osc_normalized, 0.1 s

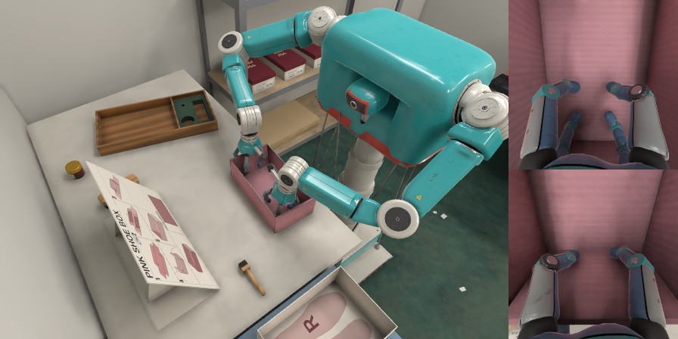R 369 -229 31, 1 0 -100, 66 -75 0, 62, tips 0 -35 125, 40 0 126, 0 41 126, -39 0 127. L 389 -29 20, -1 -23 -97, -74 -65 16, 55, tips 0 34 123, 34 0 123, 0 -34 123, -34 0 123. Base. Camera 829 448 927, -38 -54 -75, -81 58 0

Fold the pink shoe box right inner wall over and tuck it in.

[0.000, 0.000, 0.000, 0.000, 0.000, 0.000, 0.08, 0.000, 0.003, -0.012, -0.005, 0.000, 0.010, 0.000, -0.023, 0.001, 0.026, 0.000, -0.002, 0.000, 0.000, 0.000, 0.000, 0.000, 0.000, 0.03, 0.000, 0.000, 0.000, 0.000, 0.000, 0.000, 0.000, 0.000, 0.000, 0.000, 0.000, 0.000, 0.000, 0.000, 0.000]
